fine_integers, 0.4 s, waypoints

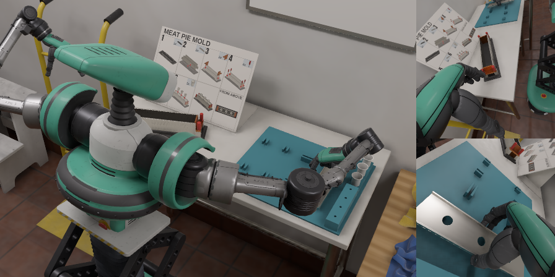R 504 -431 28, 0 0 -100, -5 100 0, 53, tips 15 5 125, 23 73 125, 6 73 125, -9 40 61, -21 40 55. L 245 461 229, -19 -15 -97, -62 78 0, 96, tips 15 12 123, 21 -106 124, 4 -106 125, -13 -107 122, -28 -104 102. Base. Camera -648 -762 1105, 64 44 -63, 58 -82 2
50356,-43123,2813,855,-31371,-31,5323,1510,462,12461,2337,7295,12537,602,7276,12542,-949,4010,6136,-2082,4009,5490,24510,46079,22887,9580,-27454,1165,9600,1511,1202,12308,2107,-10569,12422,400,-10624,12529,-1251,-10687,12156,-2813,-10444,10218,0,0,0

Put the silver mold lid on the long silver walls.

50156,-41854,7974,471,-31353,-8,3871,1591,2060,12446,2275,6567,12417,568,6448,12321,-945,3998,5746,-2108,4078,5214,24477,46108,22885,9580,-27456,1171,9600,1511,1199,12309,2107,-10569,12422,400,-10624,12529,-1251,-10687,12156,-2813,-10443,10218,1,3,2
